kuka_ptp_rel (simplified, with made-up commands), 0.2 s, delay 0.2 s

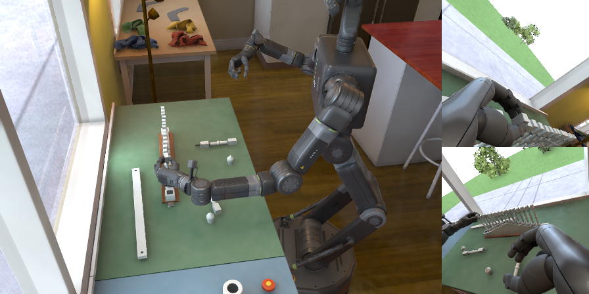R joints 0 52 16 105 111 -76 13, 372 -295 1077, -22 84 -50, 97 25 0, 24, tips 15 27 124, 24 66 125, 6 66 125, -10 40 66, -22 39 59. L joints 27 13 16 64 87 -58 5, 611 247 983, 27 -96 -7, -96 -27 2, 10, tips 15 -33 124, 23 -58 125, 7 -58 125, -10 -43 56, -22 -41 51. Torso joints 376. Base. Camera 287 1373 1893, 9 -80 -59, -99 -10 0

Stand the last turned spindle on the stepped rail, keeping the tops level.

R: GRIP(24.4)
L: PTP_REL {A1 0.14, A2 0.02, A3 0.14, A4 -0.71, A5 0.27, A6 -0.12, A7 -0.67}
L: GRIP(0.0)
L: SET_thumb({thumb_x -1.0, thumb_y 10.0, thumb_z 4.2})
L: SET_index({index_x 1.3, index_y -4.8, index_z 1.9})
L: SET_middle({middle_x 0.2, middle_y -5.0, middle_z 2.5})
